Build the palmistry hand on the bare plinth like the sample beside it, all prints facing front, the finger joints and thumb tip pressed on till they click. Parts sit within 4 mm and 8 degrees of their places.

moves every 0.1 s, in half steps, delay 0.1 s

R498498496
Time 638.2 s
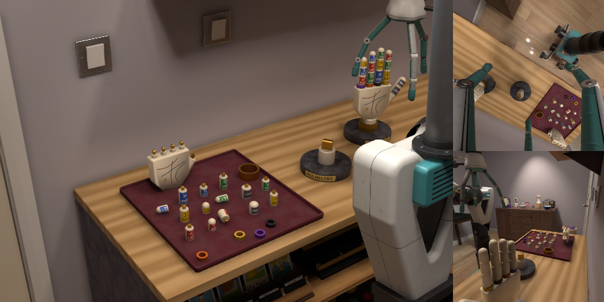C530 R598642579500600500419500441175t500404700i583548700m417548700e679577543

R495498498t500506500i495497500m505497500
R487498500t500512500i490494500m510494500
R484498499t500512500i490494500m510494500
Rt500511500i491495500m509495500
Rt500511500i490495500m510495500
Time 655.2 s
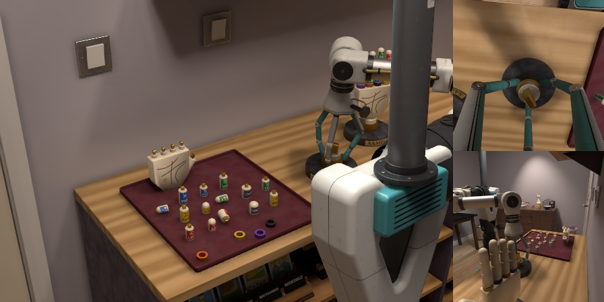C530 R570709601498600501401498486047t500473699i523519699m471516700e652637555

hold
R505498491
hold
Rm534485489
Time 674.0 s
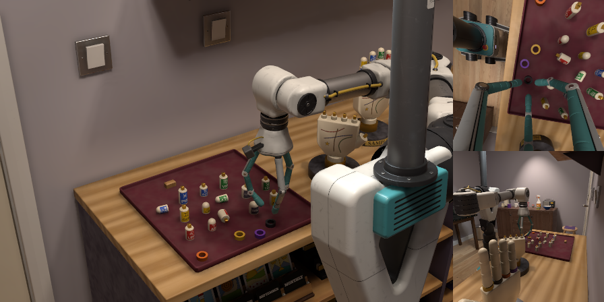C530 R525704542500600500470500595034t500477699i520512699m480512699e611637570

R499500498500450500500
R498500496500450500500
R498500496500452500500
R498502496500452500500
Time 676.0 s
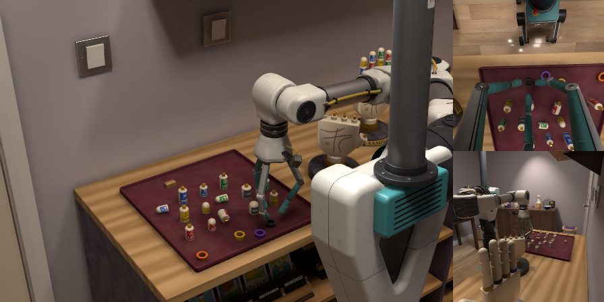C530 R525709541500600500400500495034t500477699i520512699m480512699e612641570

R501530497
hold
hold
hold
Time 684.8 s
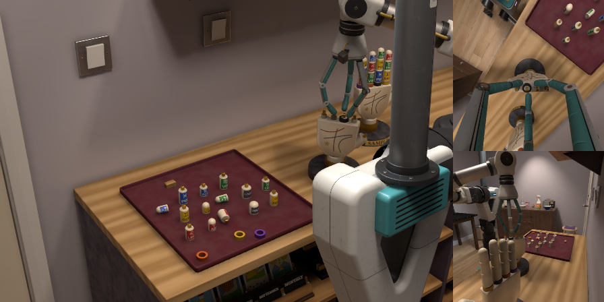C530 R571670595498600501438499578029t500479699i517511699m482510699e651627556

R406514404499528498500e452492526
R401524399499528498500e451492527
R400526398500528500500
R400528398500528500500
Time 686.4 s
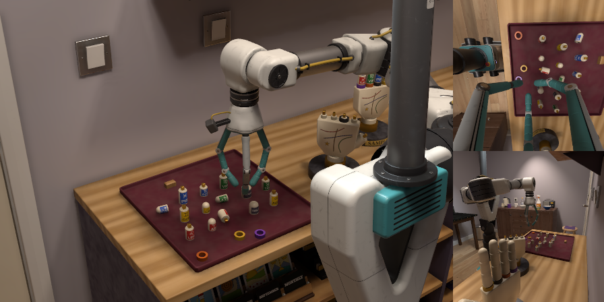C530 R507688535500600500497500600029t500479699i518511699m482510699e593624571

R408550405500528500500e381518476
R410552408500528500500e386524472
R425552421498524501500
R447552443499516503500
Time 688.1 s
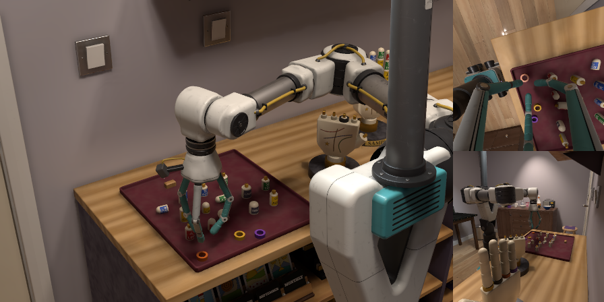C530 R487703515500600500518500598029t500478699i518511699m482510700e564631565

Rt500494501i496497500m505497500
Rt500494500i495497499m505497499
Ri495497499m504498499
Rt500495499
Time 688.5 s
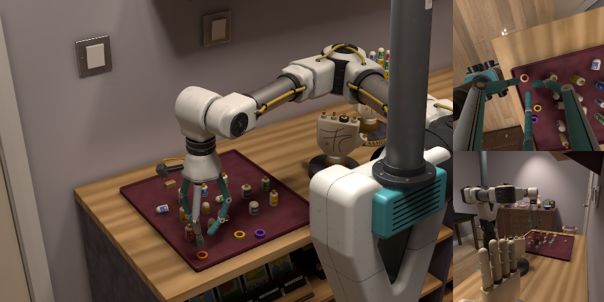C530 R487703515500600500518500598026t500469700i512507700m488507700e564631565

Rt500494500
hold
hold
hold
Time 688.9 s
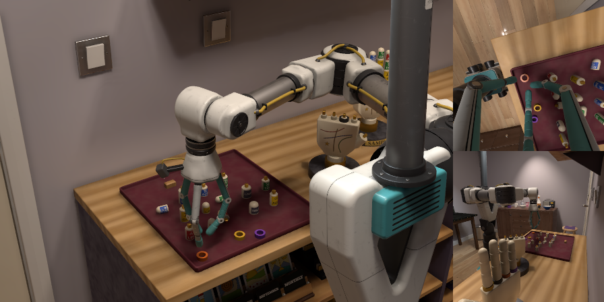C530 R487703515500600500518500598027t500462700i509506699m490506700e564631565

R501480497
R501464497
hold
R499484498
R499512498
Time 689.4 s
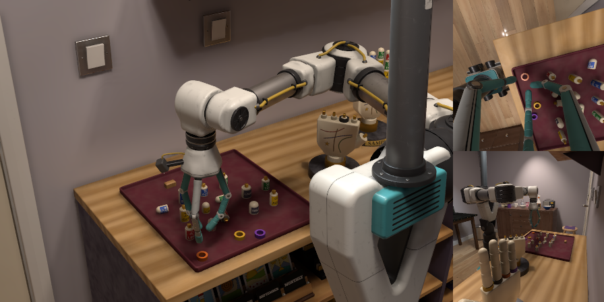C530 R487700515500600500518501598027t500462700i509505699m490506700e564629565

R499528498
R498528496
hold
hold
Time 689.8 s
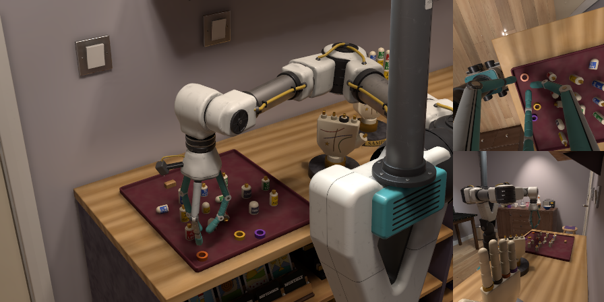C530 R487703515500600500518500598027t500462700i509505699m490506700e564631565

hold
R501498497
hold
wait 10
R498516496
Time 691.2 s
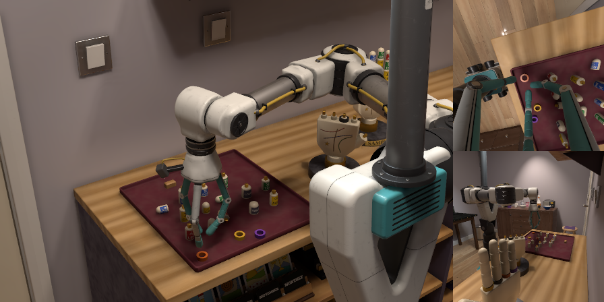C530 R487703515500600500518500598027t500462700i509505699m490506700e564631565

R498536496
R500554496
R501560497
R501552497
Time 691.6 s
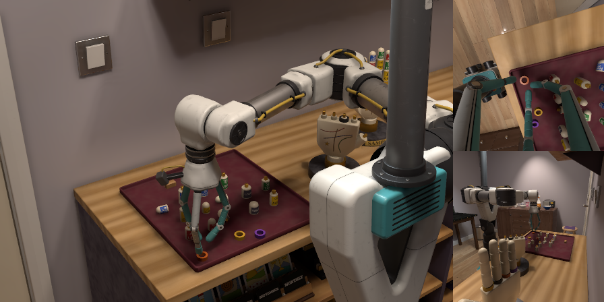C530 R487709515500600499518500598027t500462700i509505699m490506700e563634565

R501540497
R501524497
hold
hold
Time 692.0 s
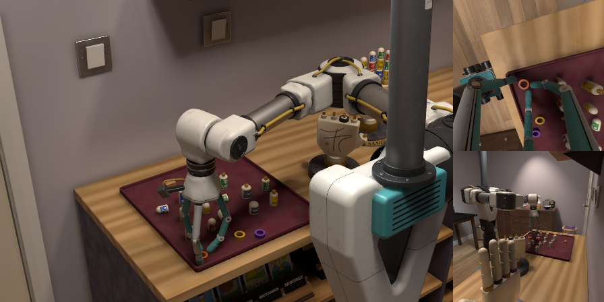C530 R487716515500600500518500598027t500462700i509505699m490506700e564639565

Rm501499500
hold
Rm502499500
Rt500506500i496498500m503498500
Rm503498501
Rt500506500m503498501
Rt500504500m503498500
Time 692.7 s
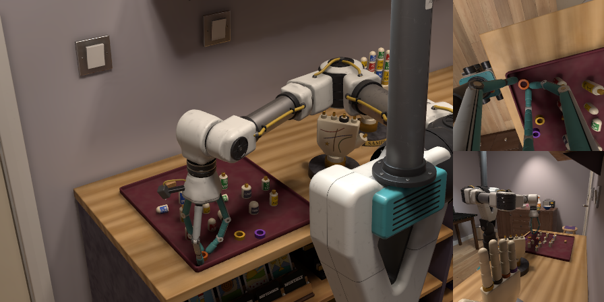C530 R487716515500600500518500598020t500467700i507504699m492504700e564639565

Rm504498499
Rt500504500i499499500m505498499
Rt500505499i499498500m505497498
Rt500506499i498497500
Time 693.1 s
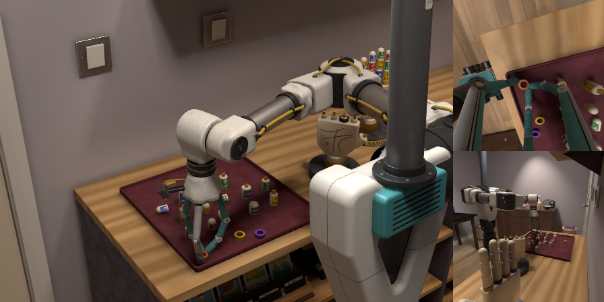C530 R487716515500600500518500598017t500470700i506504700m494504700e564639565

Ri497496499m503497498
Rt500506498i496495498m501497498
Ri496496499m500497499
hold
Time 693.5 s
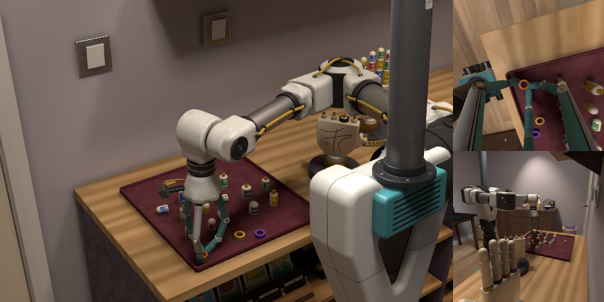C530 R487716515500600500518500598016t500471700i506504700m495504700e564639565

hold
R502476499e503480501
R506452504
R521426525
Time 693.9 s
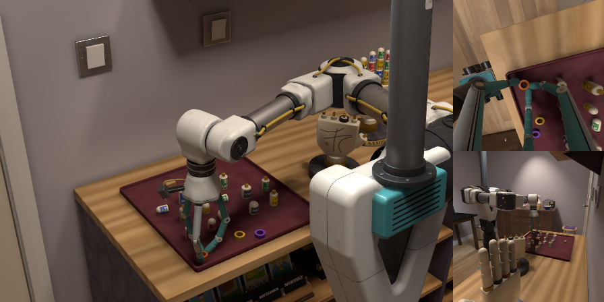C530 R487715515500600500518500598016t500471699i505504700m493504700e564639565

R544416548500502500500
R567420572500504500500
R584430588500506500500
R592438595502506499500
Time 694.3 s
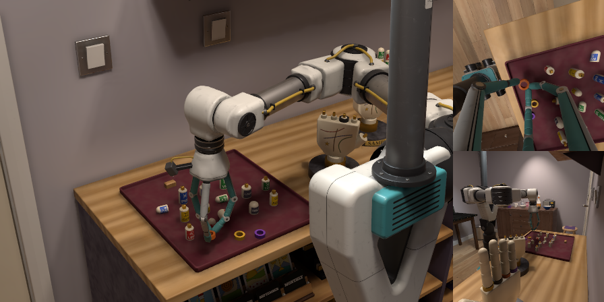C530 R492704521500600500519500598016t500471699i505504700m493504700e572631568

R593442599501506497500
R592442600501506497500
R593444599499506498500e627474504
R593444599499506498500
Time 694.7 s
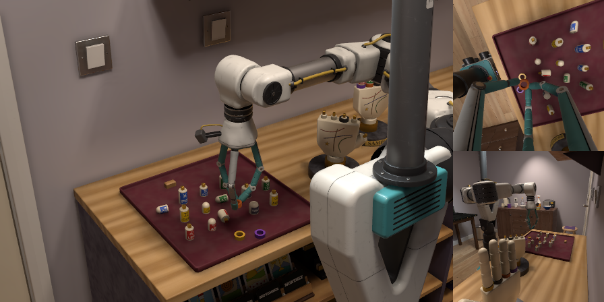C530 R507694537500600500522500598016t500471699i505504700m493504700e592627571

R593444599500506500500
R593444599502506499500
R593444599502506499500
R593444599
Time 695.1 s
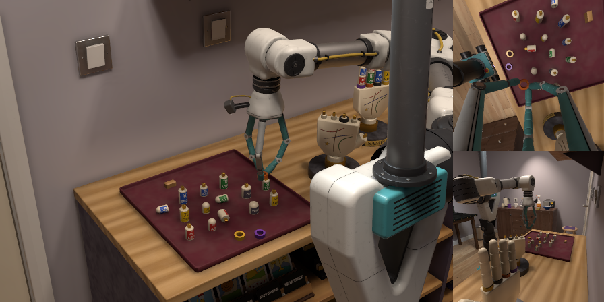C530 R523686553499600499525501597016t500471699i505504700m493504700e612624570

R592442600501506497500
R593442599e588492474
R593444599499506498500e582490473
R594448601500506500500
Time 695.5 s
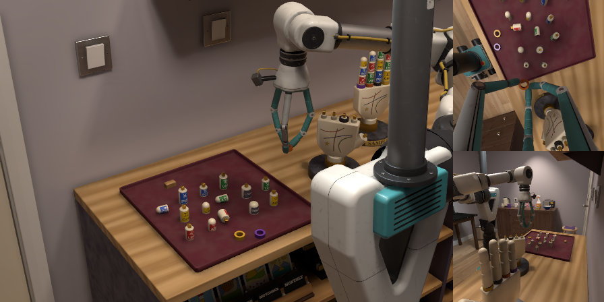C530 R538677569500600499528501596016t500471699i505504700m493504700e628623566

R594450601500506500500
R595454602502506499500
R595456602502506499500
R596460600502506499500
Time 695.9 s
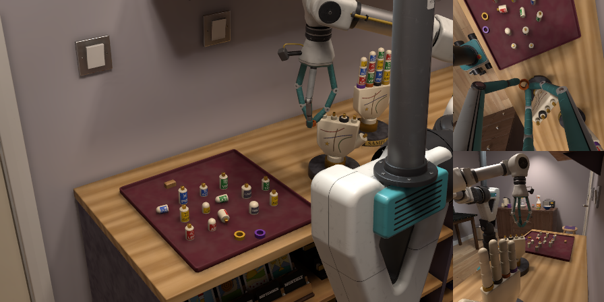C530 R553669585499600499531501595016t500471699i505504700m493504700e639622562

R591466593
R572486574501504497500
R550506551e518504491
R527514527
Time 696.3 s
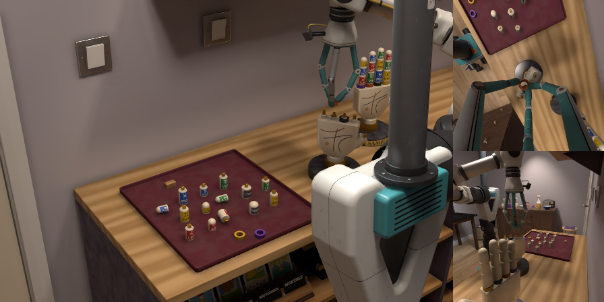C530 R568664601499600499534501594016t500471699i505504700m493504700e644622559

hold
hold
hold
hold
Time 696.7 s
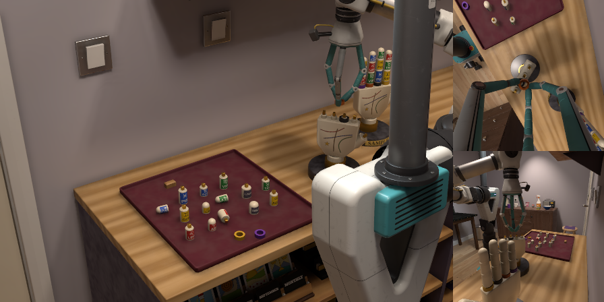C530 R572666605500600499534501594016t500471699i505504700m493504700e645623559

hold
hold
R498496496
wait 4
R500496496
hold
hold
R491506491507500505500
R483518488513500509500
R483532488513500509500
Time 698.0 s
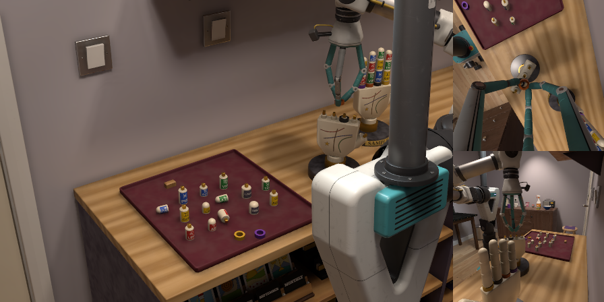C530 R571666604500600500534500594016t500471699i505504700m493504700e646623559

R488540490
R495538494
R498532496
R498524496
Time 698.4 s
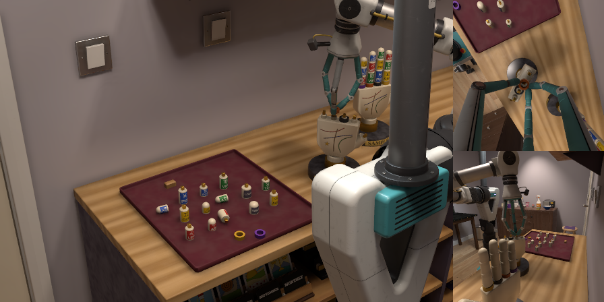C530 R569672604496600506534496594016t500471699i505504700m493504700e649625557

R498518496
hold
hold
hold
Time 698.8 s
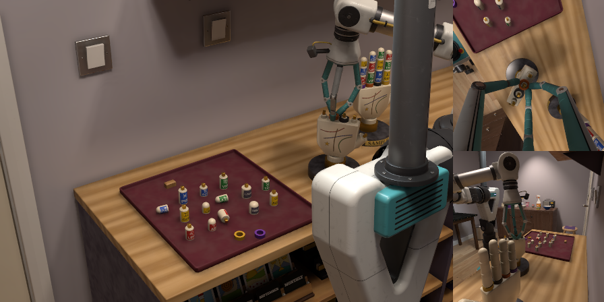C530 R569676604496600506534496594016t500471699i505504700m493504700e650626557

hold
Rt500494500i503502500m497502500
Ri504502500m496502500
Rt500494501
Rt500494500m499501500
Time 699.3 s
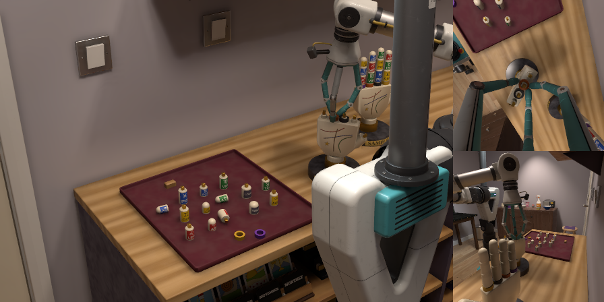C530 R569676604496600506534496594022t500467699i507506700m491505700e650626556

Rt500496500
Rt500498500i500499499m501500500
hold
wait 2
R498474496t500505500i512506500m489506500
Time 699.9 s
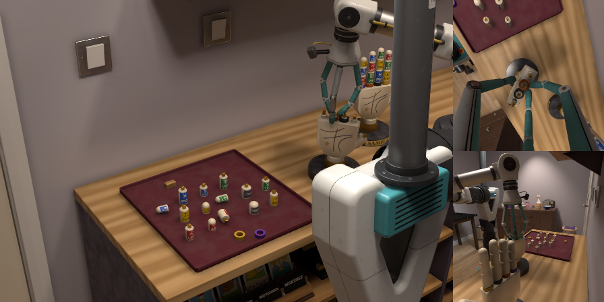C530 R569676604496600506534496594027t500462699i509505699m490506700e650626557

R495454489500496500500t500511500
R479448466501478497500t500512500
R461464439501456497500t500499500i501501499m499500499
R440492411500436496500t500500499i493496498m507496498e478488511
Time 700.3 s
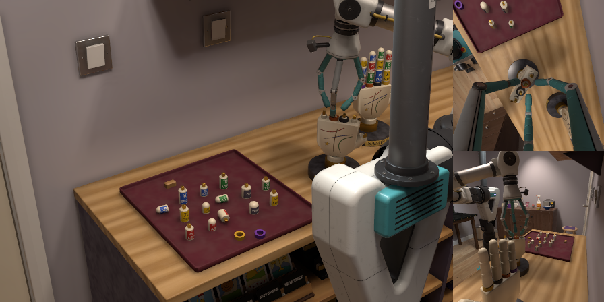C530 R567671601496600506529496596036t500473699i520511699m480512700e649625557

R428516395500424496500t500501500i500501500m500500499
R422532382499416494500t500508499i496498499m503498499
R420540379499414494500t500510499i493496498m507496498
R420542379499412494500t500511497i488493496m512493496
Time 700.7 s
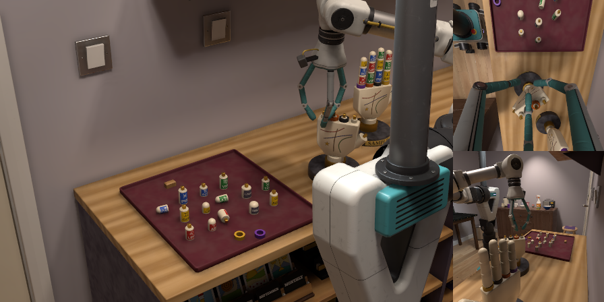C530 R556673585497600505488495599028t500476699i516509698m484509698e645624559

R420540379498414496500t500499501i506504502m494503502
R419540377498414496500e437502527
R419540377498414496500i511506503e429506528
R420544379498412496500e420508528
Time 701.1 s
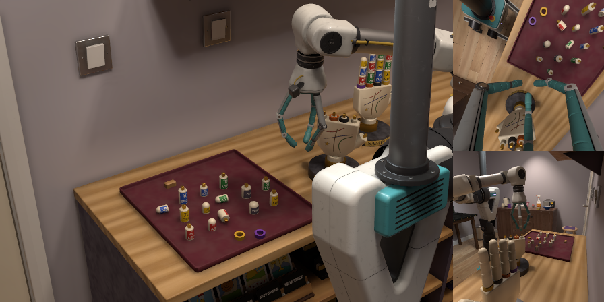C530 R543680567498600503443496582031t500477699i518511699m481510699e635625564

R421546381498412496500e413514527
R422554382496412497500
R423560384496412497500
R425566390497414499500
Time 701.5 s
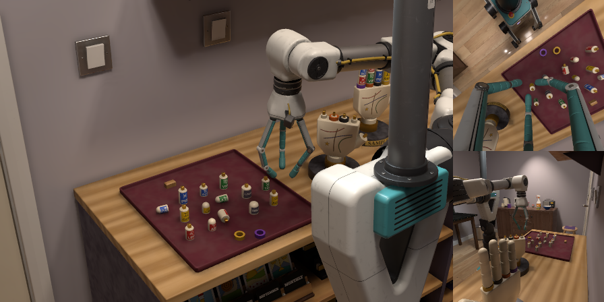C530 R530688548499600502411499546034t500477699i520512699m480511700e620626569

R433568397497420499500
R449564420497438499500
R467558447498460501500
R484540472498480501500
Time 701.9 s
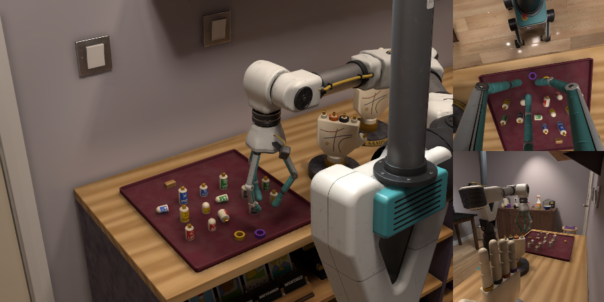C530 R520699533500600500400500506034t500477699i520512699m480511700e603632571

R494522487
hold
hold
hold
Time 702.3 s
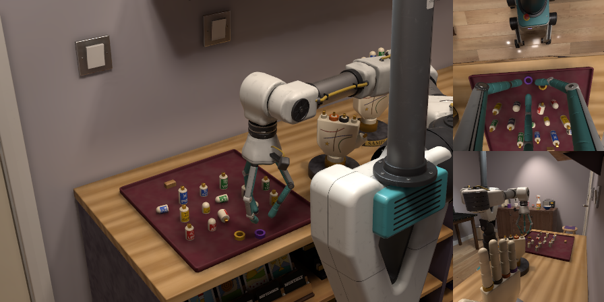C530 R518703531500600500400500500034t500477699i520512699m480511700e600635571

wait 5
R500498500
hold
hold
hold
R500518496
R501536497
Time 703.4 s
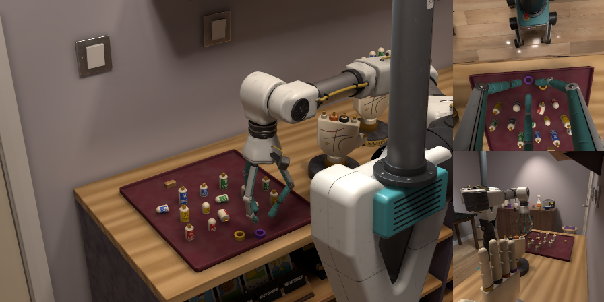C530 R518703531500600500400500500034t500477699i520512699m480511700e601635571

R501554497e508526498
R499558498
R500552496
R500540496
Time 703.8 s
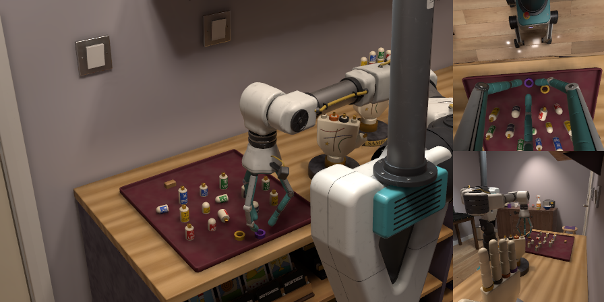C530 R518710532500600500400500500034t500477699i520512699m480511700e601639571

R499524498
hold
hold
hold
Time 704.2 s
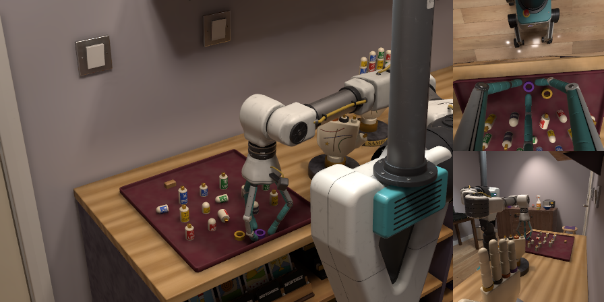C530 R518716531500600500400500500034t500477699i520512699m480511700e601642571

hold
Rt500504500i496498500m505498500
hold
Rt500504500i496498500m505497500
Rt500504500i496498500m505497500
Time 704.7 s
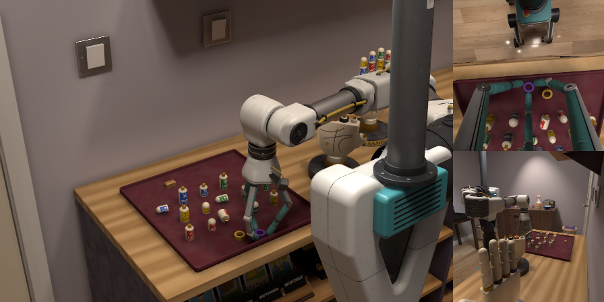C530 R518716531500600500400500500026t500480699i517510699m484510700e601642571

Rt500504500i496498500m505497500
Rt500505500i496498500m505497500
Rt500503499i495497498m505497498
Rt500507497i490494496m511494495
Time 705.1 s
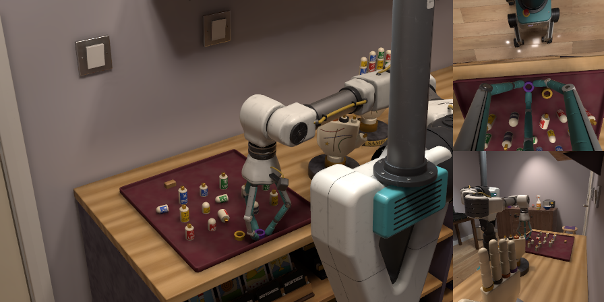C530 R518716532500600500400500500021t500483700i515509700m486508701e601642571

Rt500510496i486491494m515491493
Rm514492494
hold
Ri486493495
hold
